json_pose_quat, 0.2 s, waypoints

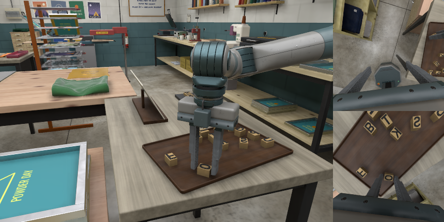R 660 -411 29, 0 0 -100, -38 92 0, 41. L 565 -98 219, 0 0 -100, 0 -100 0, 128. Base. Camera 1047 -86 361, -59 -72 -35, -77 64 -1
{"right": {"position": [0.660, -0.411, 0.029], "rotation": [0.001, 0.194, -0.981, -0.001], "gripper": 0.041}, "left": {"position": [0.565, -0.098, 0.219], "rotation": [0.001, -1.000, 0.000, 0.001], "gripper": 0.128}, "base": [0.000, 0.000, 0.000]}

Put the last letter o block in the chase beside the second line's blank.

{"right": {"position": [0.661, -0.411, 0.026], "rotation": [0.000, 0.195, -0.981, 0.000]}}
